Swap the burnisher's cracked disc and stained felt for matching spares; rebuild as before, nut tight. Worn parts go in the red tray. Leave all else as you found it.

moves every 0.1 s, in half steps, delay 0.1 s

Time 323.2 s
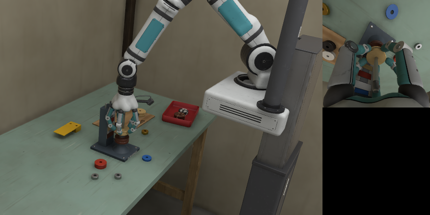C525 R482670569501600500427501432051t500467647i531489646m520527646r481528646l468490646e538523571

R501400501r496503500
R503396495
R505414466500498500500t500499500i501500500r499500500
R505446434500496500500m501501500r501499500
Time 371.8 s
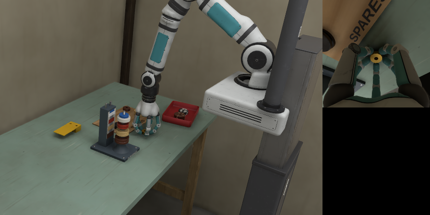C525 R504695611500600500574500433033t500475645i523493645m515520645r486520645l477493645e533535600

R503498500500494500500t500505502i496501502m498497502r502497502l504501502
R503498500500494500500t500504501i496501501m495493501r505493501l504501501
R503498500500496500500t500505500i495502500m497497500r503497500l504502500
R503498500500494500500t500502499i497501499m499499499r501499499
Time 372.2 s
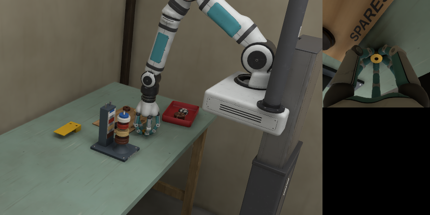C525 R505695611500600500576500435028t500478647i521493648m513518648r487518647l479493647e533535600

R503498500500494500500t500507497i492503496m496495496r504495496l508503496
R501492501t500510495i487504493m492489493r508489493l514504493
R501484501t500512494i484505491m490486492r509486492l516505491
R503468500t500511494m491487492r509487492
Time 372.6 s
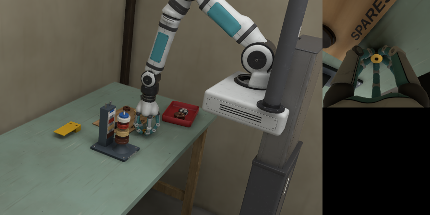C525 R504694611500600500578500438026t500480647i520493647m513518647r487518646l480493647e533534600

R501450499
R496424493500498500500
R492406483500494500500m491487492
R482404465500488500500
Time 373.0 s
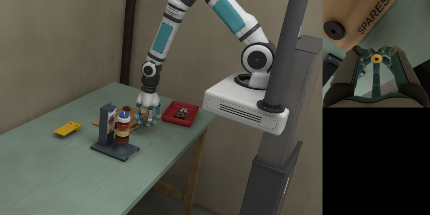C525 R504681610500600500579500439026t500481646i519493647m513518646r488518646l481493646e539526597

R476410449500484500500
R468416440500482500500
R467420436499482499500
R465422434497480500500
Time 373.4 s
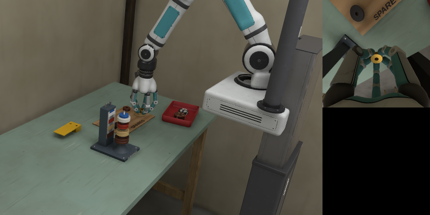C525 R498661598500600501586500449026t500481646i519493647m513518646r488518646l481493646e550514587

R464426433499480501500
R462438427500476500500
R459454421499472499500t500510495i486506492r508487492
R459476421497472500500
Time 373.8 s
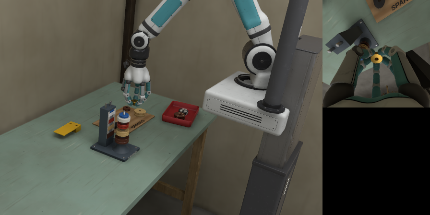C525 R489647582500600501593500464026t500481646i519493647m513518646r488518646l481493646e557508578

R464494430499476501500
R477508453499484501500
R490514477499490501500
R496508493
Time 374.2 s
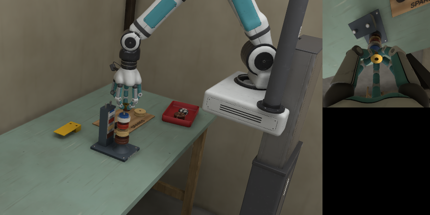C525 R482647569500600500598500479026t500481646i520494647m513518646r488518646l481493646e554510572

hold
hold
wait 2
R503500500
R503502500
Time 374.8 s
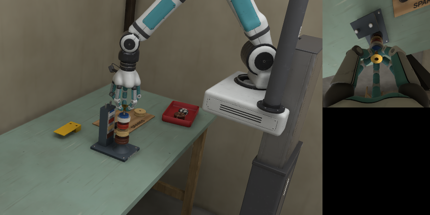C525 R482648569500600500598500480026t500481646i520494647m513518646r488518646l481493646e552511572

R503504500
R503506500
R504506502
R504506502i486506492m492486492r507486492l514506492
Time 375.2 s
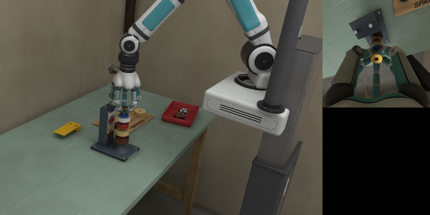C525 R482649569500600500598500480026t500481646i520494646m513518646r488518646l481493646e551512571

R503504500
hold
hold
hold
R503504500t500512494i483507490m490483490r510484490l517507490
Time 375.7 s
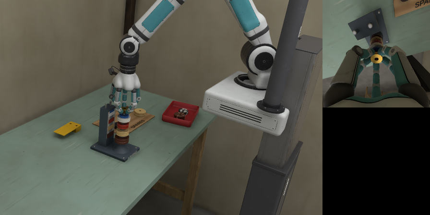C525 R482650569500600500598500480026t500481646i520494647m513518646r487517646l480494647e551512571

R503508500500508500500t500513493i482508489m489483489r510483489l518507489
R503506500500544500500
R503502500500582500500
R503502500500600500500
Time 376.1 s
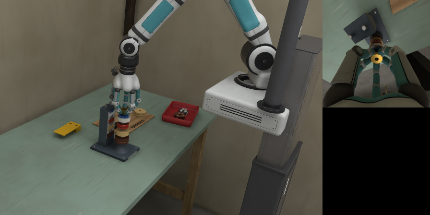C525 R482651569500600500591500459025t500481646i519493646m513517646r488517646l481494646e550512571

R503502500500604500500
R503502500500604500500
R503502500500604500500
R501502499500604500500
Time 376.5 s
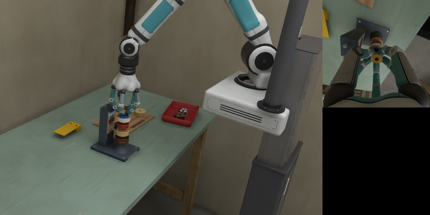C525 R482651569500600500537500407025t500481646i519493646m513517646r488517646l481494646e550513571

R501502499499604501500
R501502499499606501500
R501502499500606500500
R501502499500604500500
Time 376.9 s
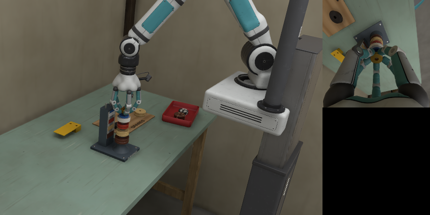C525 R482651569500600500460500408025t500480646i520493646m513517646r488517646l481494646e550513571

R501502499499604501500
R501502499499604501500
R500502500500604500500
R500502500500604500500
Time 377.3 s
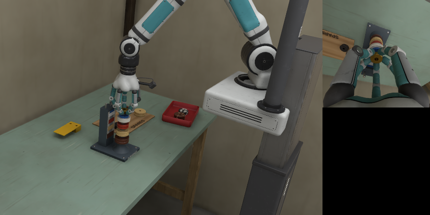C525 R482651569500600500407500463025t500480646i519493646m513517646r488517646l481493646e550513571

R500502500499604501500
R500502500499606501500
R500502500500606500500
R500502500500604500500
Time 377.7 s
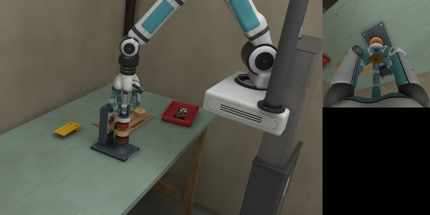C525 R482651569500600500408500539025t500480646i519493646m513517646r488517646l481493646e550513571

R500502500501604501500
R500500500501604501500
R500500500500604500500i483510489r509483490
R501502501499604501500
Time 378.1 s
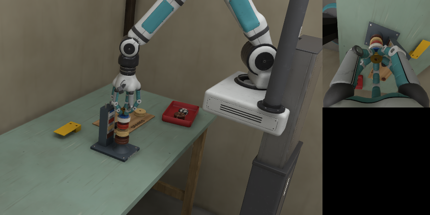C525 R482651569500600500462500593025t500480646i519493646m513517646r487517646l481493646e550513571

R501502501500606503500
R501500501500606500500
R501500501500604500500
R501502501500604500500
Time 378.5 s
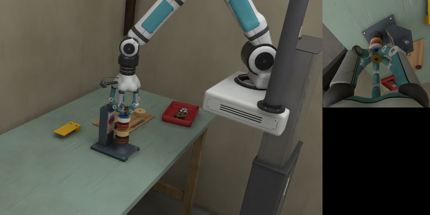C525 R482651569500600500539500592025t500481646i519494646m512518646r487517646l481493646e550513571

R501500501500604500500
R501500501500604500500
R503500500500598500500
R503500500500562500500
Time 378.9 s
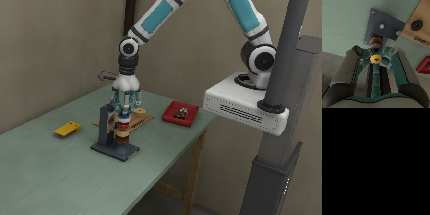C525 R482651569500600500592500539025t500481646i519494646m512518646r487517646l481493646e550513571

hold
R503500500501504501500
Ri482508490m489483489
hold
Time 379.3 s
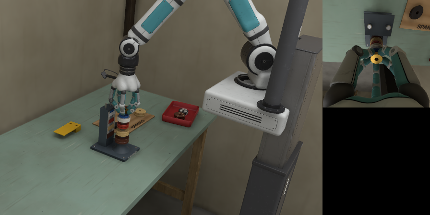C525 R482652569500600500598500522025t500481646i519494646m512518646r487517646l481493646e550513571

R503498500
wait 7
Rt500512494i483507490m490483490r510484490l517508490
R503500500500502500500t500506497i492504496m495492496r505492496l508504496
R504502502500504500500t500499500i500501500m499500500r500499500l501500500
R504502502500506500500i501500500m500501500r499500500l499500500
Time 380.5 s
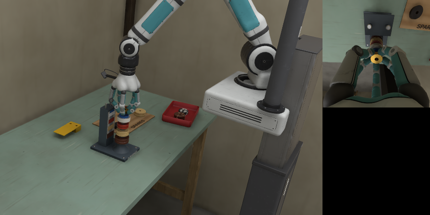C525 R482651569500600500598500521026t500480646i520494647m513518646r487518646l480494646e550513571

R504502502500500500500t500499500r499500500l499500500
R504502502500460500500i501500500m500501500r499500500
R504500502500418500500t500499499m501501499r499501499l499500499
R503498500500398500500t500496499i504499499m503503499r498504499l496499499
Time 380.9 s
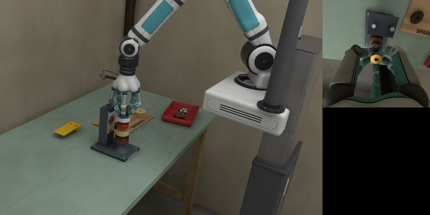C525 R482652569500600500592500539030t500478647i522493647m513520647r486518647l478493647e550513571

R503498500500396500500t500496499r498504499l496498499
R503498500500396500500t500497500i503499500m501501500l497499500
R503498500500396500500t500498501r500501501
R503498500500396500500m500500501
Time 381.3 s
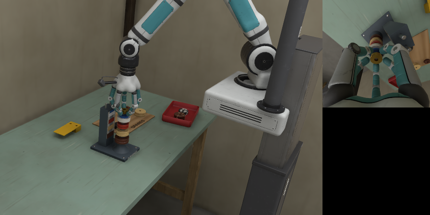C525 R482652569500600500537500593037t500474646i525492646m515522646r484522646l475491646e550513571

R504496502500394500500
R504496502500394500500
R501498501500396500500
R501498501500396500500
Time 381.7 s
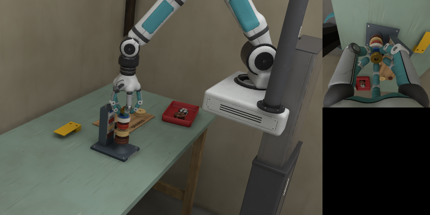C525 R482652569500600500459500591038t500473647i525492647m516522647r484522647l475491646e550513571

R503498500500396500500
R503498500500396500500
R503498500500396500500
R503498500500396500500
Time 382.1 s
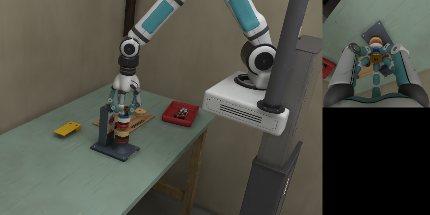C525 R482652569500600500406500535038t500473647i525492647m516522647r484522647l475491646e550513571

R503498500500396500500
R503498500500396500500
R503498500500394500500
R504498502500394500500
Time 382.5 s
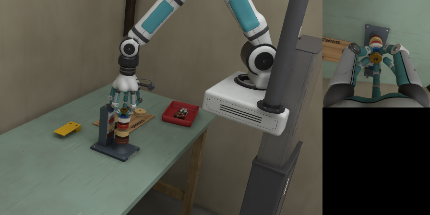C525 R482652569500600500409500458038t500473647i525492647m516522647r484522647l475491646e550513571

R503498503500396500500
R501496501500396500500
R503498500500396500500
R503498500501396501500
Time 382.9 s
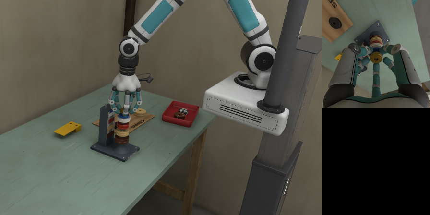C525 R482652569500600500467500406038t500473647i525492647m516522647r484522647l475491646e550513571

R503498500501396501500
R503496500500396500500
R503498500500396500500
R503498500500396500500
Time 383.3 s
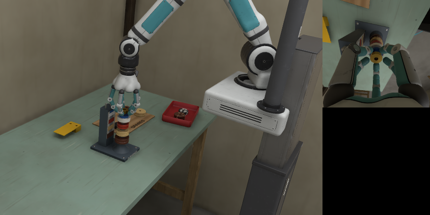C525 R482651569500600500544500410038t500473647i525492647m516522647r484522647l475491646e550513571

R503498500500394500500
R503498500500394500500
R504498502500404500500
R504498502499440501500
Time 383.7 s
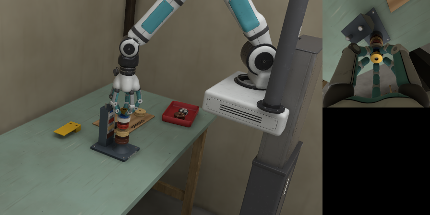C525 R482652569500600500595500468038t500473647i525492647m516522647r484522647l475491646e550513571

R501498501
R501498501500498500500
hold
R503498500500500500500t500502500i498500500m499498500r501498500
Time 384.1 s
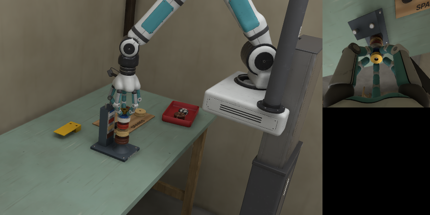C525 R482652569500600500599500485038t500473647i525492647m516522647r484522647l475491646e550513571

R503498500500498500500t500506500i495501500m497495500r503496500l504502501
R503498500500496500500m495493500r505493500l507503501
R503498500500494500500t500505500i495502500m497495500r503496500l509503500
R503498500500502500500t500501500i495502500m500499500r503495500l505502500
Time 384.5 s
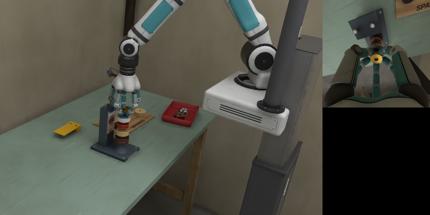C525 R482652569500600500599500487029t500478647i522493647m513518647r487518647l478493647e550513571

R503498500500540500500t500503498i496501498m497496497r503496498l504501498
R503498500500582500500t500509496i489503494m492489494r507490494l511503494
R503498500500602500500t500514493i482506489m487484489r511485489l518505489
R501498501501604501500t500516492i480508488m486482488r512483488l520506488
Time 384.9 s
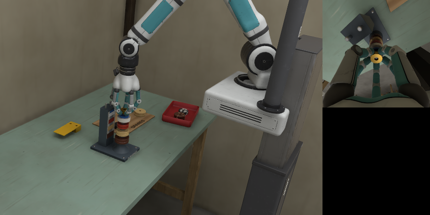C525 R482652569501600500586499449026t500478647i520492647m513517647r488517647l480494647e550513571

R501498501501604501500t500515492m486483488l520505488
R503496500499604501500i482508489
R503496500499606501500m486484488l519504489
R503496500500606500500l519503489
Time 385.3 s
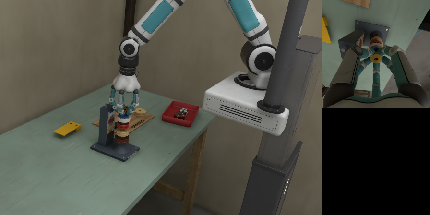C525 R482652569500600500525500403025t500479647i520493646m513517647r489517647l481495647e550513571

R503496500500604500500
R503496500500604500500
R503496500500604500500
R503496500500604500500
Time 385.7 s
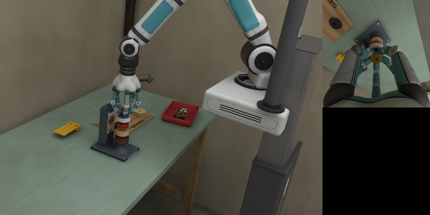C525 R482652569500600500448500415025t500479647i520493646m513517647r488516647l480494647e550513571

R503496500500604500500
R503496500500604500500
R503496500500606500500i482509489m486485489r511484489l520503489
R503496500499606501500
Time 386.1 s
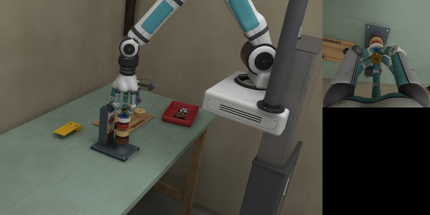C525 R482652569500600500403500477025t500479647i520493646m513517647r488516647l480494647e550513571

R503496500499604501500
R503496500500604500500
R503496500500604500500
R503496500500604500500
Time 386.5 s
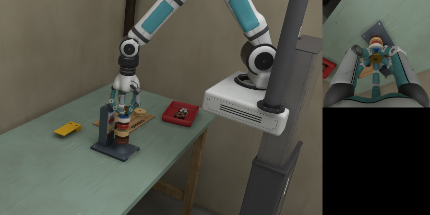C525 R482652569500600500415500553025t500479647i520494646m512517647r487516647l481494647e550513571

R503496500500606500500
R503496500500606500500r513484489
R503496500499604501500
R503496500499604501500
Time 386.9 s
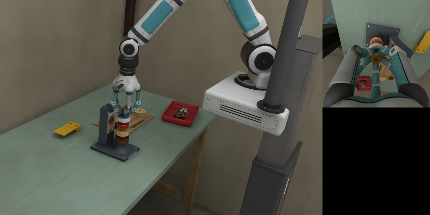C525 R482652569500600500479500598025t500479646i520495646m512518647r487516647l481493647e550513571

R503496500500604500500i482506489m488483489r514485488l520505488
R503496500500604500500
R503496500500604500500
R503496500500606500500
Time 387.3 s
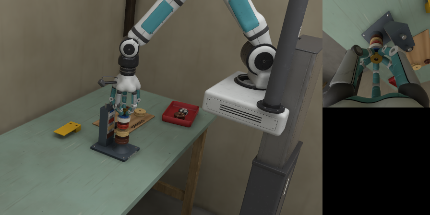C525 R482652569500600500554500584025t500479646i520494646m513517647r488517647l481494647e550513571

R503496500500606500500
R503496500500596500500
R503496500500560500500
hold
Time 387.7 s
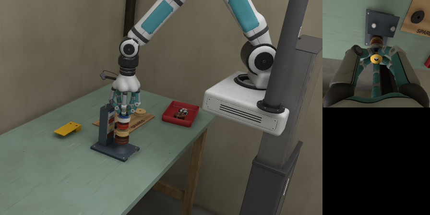C525 R482652569500600500596500526025t500479646i520493646m513517647r488517646l481494646e549513571

R503496500501504501500m486485489l520504489
hold
hold
hold
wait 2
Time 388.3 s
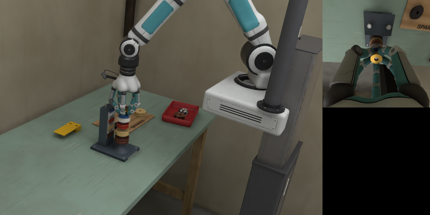C525 R482652569500600500598500522025t500479646i520493646m512517647r488517646l481494647e550513571

R503494500
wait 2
R503494500500502500500t500507496i491504495m493492495r507492495l510502495
R503494500500504500500t500499500i499500500m500499500r500499500l501500500
R503494500500506500500i501500500m500501500r500501500l499500500
R503496500499498501500m500501500r500501500
R503496500499458501500t500500499i500500499r500500499l500500499
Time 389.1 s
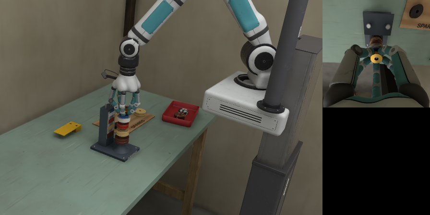C525 R482652569500600500598500520029t500477647i521492647m514518647r488518647l479494647e550513571

R503496500500418500500t500499499i500500499m500500499r499500499l499499499
R503498500500400500500t500495499i504498499m502503499r497503499l496498499
R501500501500396500500t500496500m503503499l495498500
R503498503500396500500i503499500m503503499r498503500l497499500
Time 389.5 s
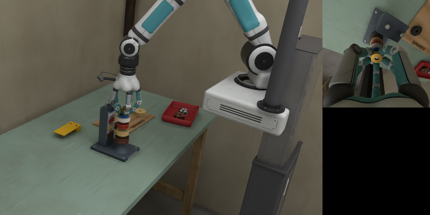C525 R482652568500600500569500572033t500475646i523492646m515521647r486520646l477493646e550513571

R504498502500396500500m501501500l498499501
R503498500500396500500
R503498500500396500500
R503498500500396500500
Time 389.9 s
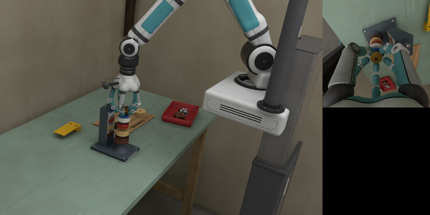C525 R482652569500600500507500600038t500473646i526491646m516522646r484522646l474492647e550513571

R503498500500396500500
R503498500500396500500
R503498500500396500500
R503498500500394500500
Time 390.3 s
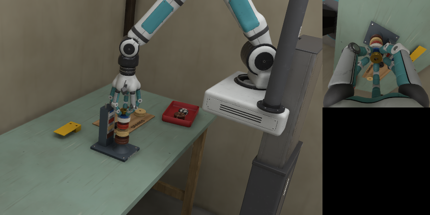C525 R482652569500600500434500575038t500473646i526491646m516522646r484522646l474492647e550513571

R501498501500394500500
R503498503500396500500
R504498502500396500500
R503496500500396500500
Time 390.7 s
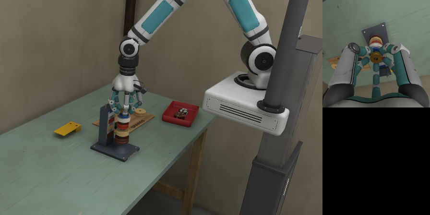C525 R482652569500600500400500505038t500473646i526491646m516522646r484522646l474492647e550513571

R503496500500396500500
R503498500500396500500
R503498500500396500500
R503498500500396500500
